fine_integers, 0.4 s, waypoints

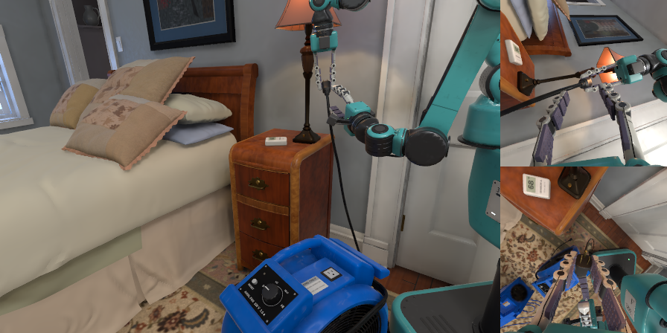R 418 -479 966, -12 -7 -99, -95 29 9, 27. L 421 -378 922, 7 -96 28, 9 29 95, 60. Camera 796 526 1052, -9 -93 -34, -99 12 -5
41765,-47938,96597,17918,-24144,-206,2730,42115,-37751,92165,12778,1188,-308,6001

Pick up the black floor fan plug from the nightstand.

41847,-47560,96288,18119,-24113,-294,1473,41811,-38707,92449,12346,1145,-371,5625
